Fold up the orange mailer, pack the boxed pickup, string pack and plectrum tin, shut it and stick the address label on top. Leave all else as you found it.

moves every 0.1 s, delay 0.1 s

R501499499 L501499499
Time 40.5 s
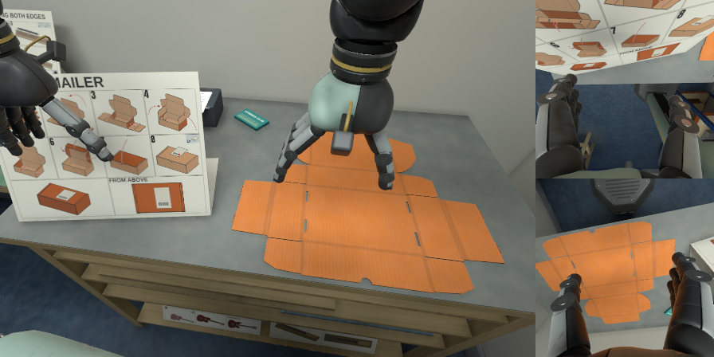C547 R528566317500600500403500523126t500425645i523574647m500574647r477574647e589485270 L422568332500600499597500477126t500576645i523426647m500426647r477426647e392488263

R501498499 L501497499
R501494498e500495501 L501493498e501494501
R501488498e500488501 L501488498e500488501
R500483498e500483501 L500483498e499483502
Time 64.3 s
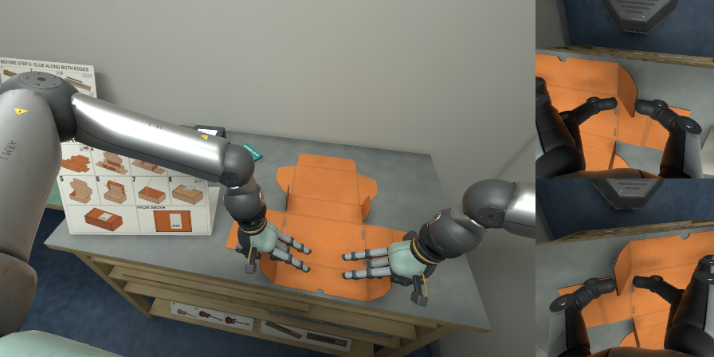C547 R573653315481598504404480517017t500483625i523601631m500518631r477601631e638550267 L506654326519598495404520518018t500519625i523397629m500482630r477398630e425551333

R484507496500487503500t500490504m500510500e494504509 L517507502499488497500t500507504m500490500
R487506491499485504500t500484505m500510500e496502506 L513506505499484496500t500515508m500490500
R484503491500484505500t500483505e497503505 L514500504500484495500t500515505
R480500493500486507500t500485504e497505505 L518499504501486492500t500514503
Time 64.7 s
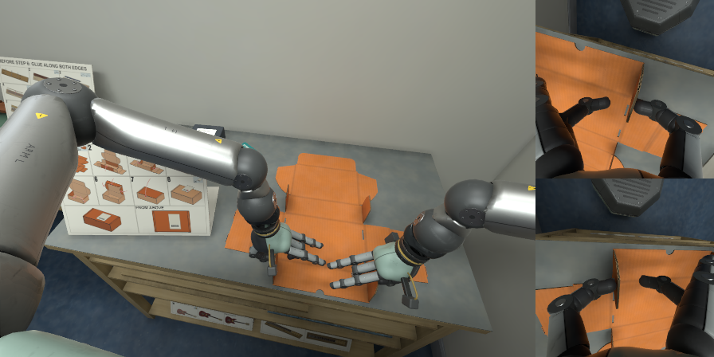C547 R565655312476597499403476499033t500477626i523601631m500528631r477601631e634550270 L513656326524597498403524499033t500523628i523397629m500472631r477398630e429554333

R477503494499488509500t500488503e496508507 L522504502501489491500t500512503
R476509498499492509500t500490503e494512509 L523509501501493491500t500510502
R478516500499496509500t500493502e494517507 L521515500502496491500
R483521500499499507500t500497501e494518506 L516521499502498492500t500503500
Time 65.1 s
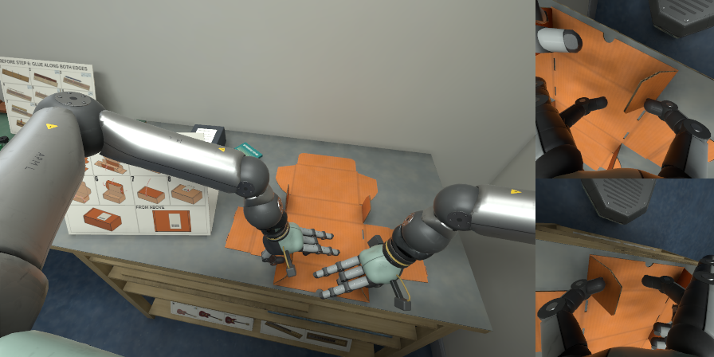C547 R555657311465593494408464484049t500463630i523601631m500530631r477601631e632553274 L524659328536593503408536485049t500536631i523397629m500470631r477398630e430558333

R488521500499500505500t500499500 L511522498501500494500t500500499
R493515499500500503500t500501499 L505515498t500498498
Rt500502499 Lt500498499
Rt500503501 Lt500498501
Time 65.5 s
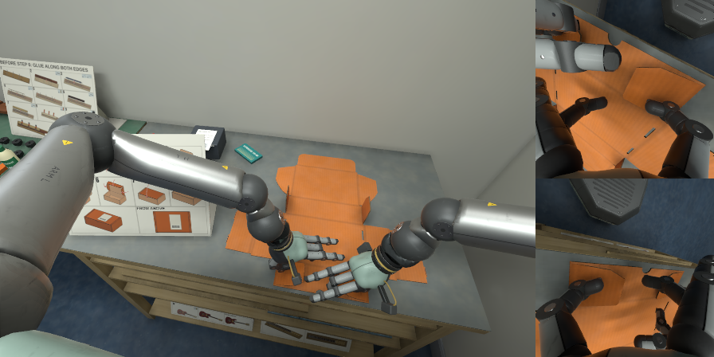C547 R552665311459591493410459484050t500463628i523601631m500530631r477601631e630560276 L528666328541591505410541485049t500536628i523397629m500470631r477398630e431567333

Rt500504502 L501503499t500497501
Rt500504502 Lt500497502
Rt500504502 Lt500496502
R498499498i500501499m500498500r500501499 L500499499m500502500r500499499
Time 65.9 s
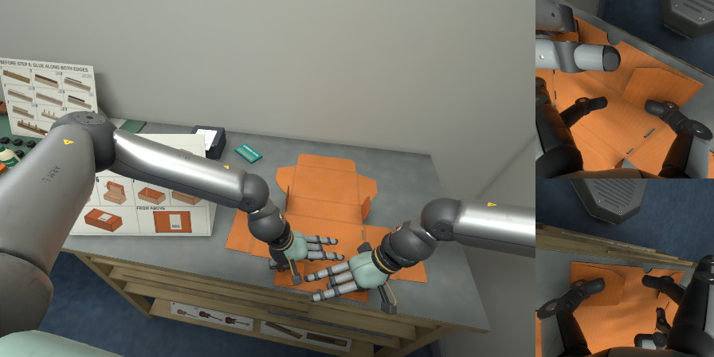C547 R552665312460591494410459484048t500465628i523601630m500530631r477601630e630560276 L527666328540592505410540485048t500535628i523397629m500470631r477398630e432567333

R504481497499500501500t500506501m500494500 L496482500t500494501m500505500
R512460497500501500500t500508500m500491500 L488463501500501499500t500492500m500508500e483474500
R521453498501503497500t500510500i500502498m500489500r500502498e514470482 L478454500500503503500t500490499m500511500e484466499
R529458499501505494500t500506500m500495500 L471458500500504506500t500489499m500505500e483466497
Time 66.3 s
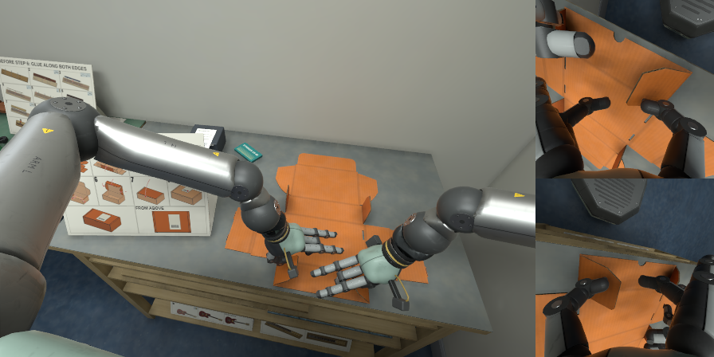C547 R555653310460592494410460485036t500471629i523600631m500524631r477600631e633555271 L524655327540591504410540486036t500529629i523397629m500475631r477399631e428560331

R536471506500506493500m500496500 L466470507499505507500t500496500m500505500
R542484514500506494500t500502499 L461482515499507507500
R546493520500507495500t500503499 L458492522499508506500t500499500
R546498522499508495500t500504499 L457498526499509506500t500498500
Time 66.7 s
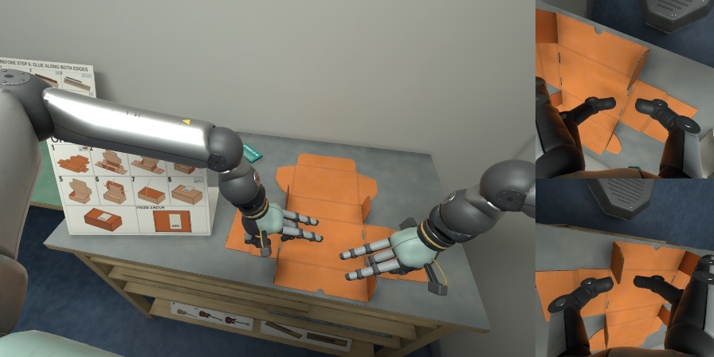C547 R573643315468595499405468494025t500476629i523600631m500519631r477600631e638545264 L508644333532595500405532495024t500523629i523397629m500481631r477399631e418549330

R544503523500508495500t500500499m500498499 L460504528500509507500t500497500
R541509525500508495500t500502499i500501499m500495498r500501499 L466511530500508507500t500500499i500501501m500503499r500499499e498496499
R538517527500508496500t500501500i500502498m500499500r500502498e492504514 L473518533500508508500t500497498i500504504m500507497r500501501e513498505
R534523530500508496500t500501500m500499500 L479523535501508510500t500500499i500500501m500501500r500498498
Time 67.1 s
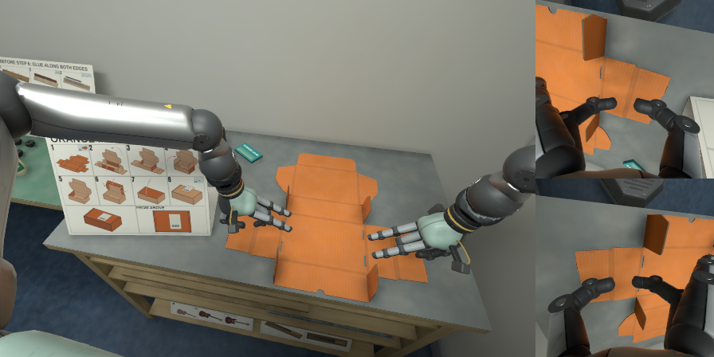C547 R592645326474597501404474506020t500478628i523600632m500516630r477600632e639545262 L492648346522597496403522507021t500521629i523398629m500483630r477399631e411546327

R531526530500508496500t500502501i500504496m500502501r500504496 L482528533501507510500t500499500m500498501
R529529525500507497500t500502500 L483530529501506508500
R523533515501504498500 L483532519502504506500i500499499
R517534504r500503498 L485533508502501504500t500499500
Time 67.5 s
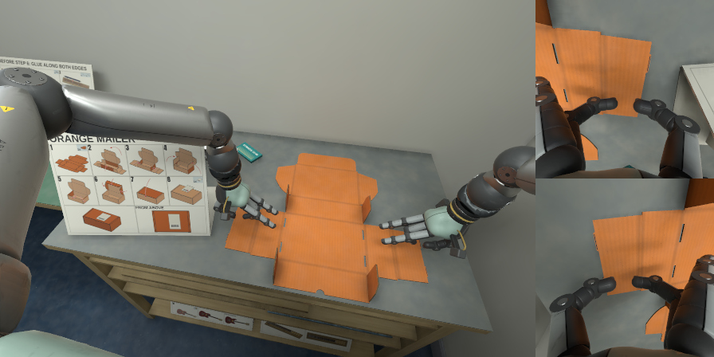C547 R605657338479598503404478517020t500480629i523600632m500517631r477600632e634549270 L483660359509599495402510518020t500521629i523399631m500483630r477399631e421549330

R511529498501501499500 L489528502i500498498
R506520497r500503497 L493519500e505509501
R502510498 L496509500
R500503499r500501499
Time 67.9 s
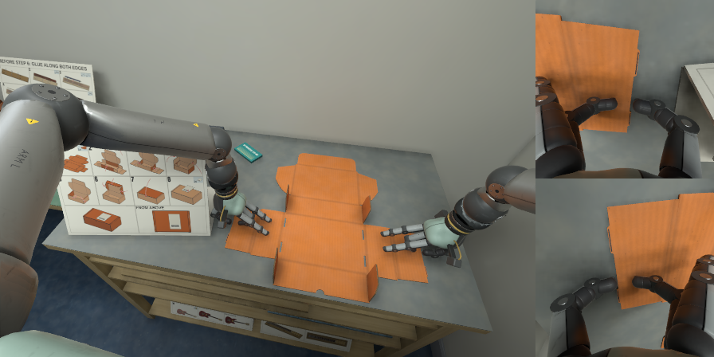C547 R610669339480598504404479518019t500481628i523600632m500517631r477602630e633557273 L480671361507600496402507518019t500520628i523399631m500483629r477399631e423555331

Rt500499501
hold
Rt500498502 L500503499t500501501m500499502
R495501500 L503502499
R491499500 L507501498m500499503
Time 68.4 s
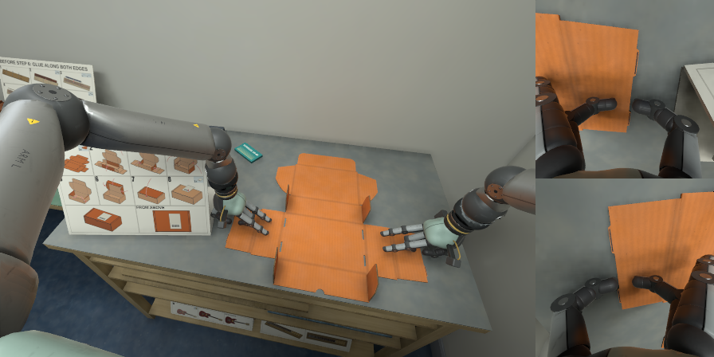C547 R611669339480598504404480518018t500482628i523600632m500517631r477603629e632557273 L480671362507600497402507518019t500519628i523399631m500482629r477399631e424555332

R491499500t500498502 L508501498
R492500500 L506501498499500499500m500497503
Lt500499501m500496503
R494500500t500502501 L503501498t500498501m500496503
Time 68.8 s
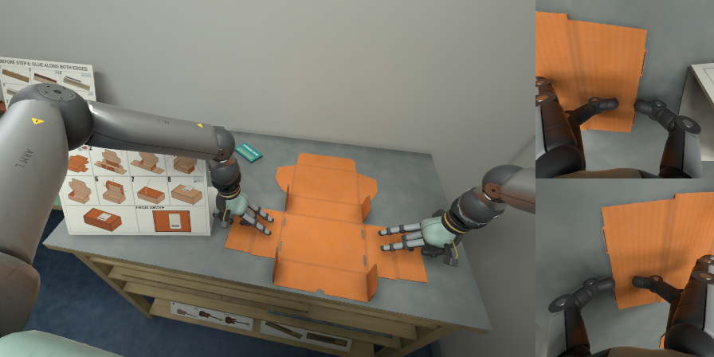C547 R609668339481598504404480518022t500478629i523600632m500517631r477603629e632557273 L481671361506600496402507518020t500522629i523399631m500484630r477399631e425555332

R494494500 L503496498t500497501m500496503
R494487500t500504500e500492502 L504488498m500495503
R492479501t500506499e500487502 L507480497500501498500t500495499m500497501
R487475500t500507498 L511475496t500494498m500501499
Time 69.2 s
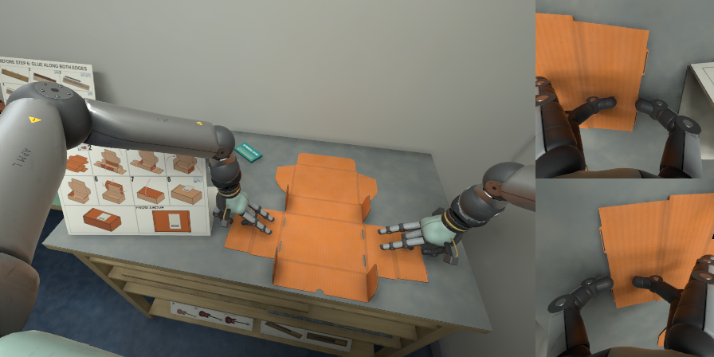C547 R608666339480598504404480518024t500475632i523600632m500517631r477603629e632555272 L482669361507600496402507518025t500524631i523399631m500481633r477399631e424553331

R481474502t500509497 L517474494500500497500t500492497m500502498
R476478503t500510495 L524477494499500496500t500490495m500502498
R470485504t500512495 L529483493499501495500t500488494
R467493505500499502500t500512495 L533490492499501493500t500485493
